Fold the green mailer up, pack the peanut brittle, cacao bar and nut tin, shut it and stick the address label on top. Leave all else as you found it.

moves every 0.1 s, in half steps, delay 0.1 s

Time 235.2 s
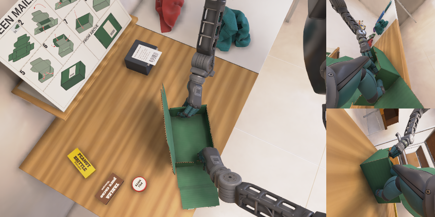C564 R512775378443578473521482404004t517541623i520560624m504561624r488561621e552670466 L527771325462592512501513401000t517462603i519447607m507455563r490457556e604679253

R498512506483486524500e512524489
R500518506485486525500t492528485e513526486
R503522510488486521500t503531484i500490496r500497499e512526483
R502526511491486520500e512526483
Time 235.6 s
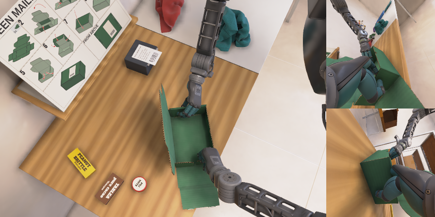C564 R511774377439573467524478406005t517538624i520558623m504559623r488560621e553672466 L527771325462592512501513401000t517462603i519447607m507455563r490457556e604679253

R504530512e513528481
hold
hold
R504532512492488518500
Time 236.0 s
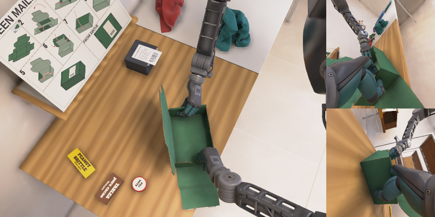C564 R511774377439572466526477406006t519537624i520557622m504558622r488559620e554673467 L527771325462592512501513401000t517462603i519447607m507455563r490457556e604679253

hold
hold
Rt500530486i500493498m500499500
Rt499525489i500496499m500501500r500499500
Rt499522492i500498500m500502501
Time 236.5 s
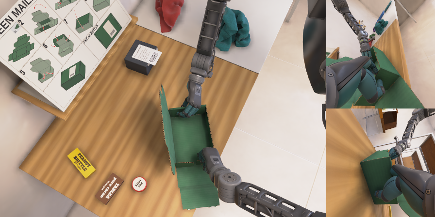C564 R511774377439571466526477406006t519537624i520557623m504558623r488559620e554673467 L527771325462592512501513401000t517462603i519447607m507455563r490457556e604679253

R504534514t499519493i500499500r500500501
Rt498518494i500499500m500502501
R506536513t498516494i501500500
Rt498515495r500501500
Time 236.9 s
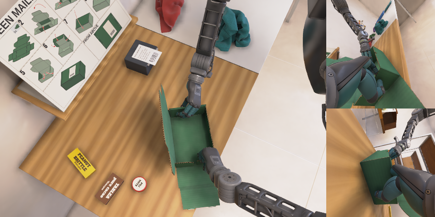C564 R511774377439571465526476406009t519536624i520559623m504560623r488559621e554673466 L527771325462592512501513401000t517462603i519447607m507455563r490457556e604679253

Rm500501500
Rt498515495i500499500
Rt498514495m500501500
hold
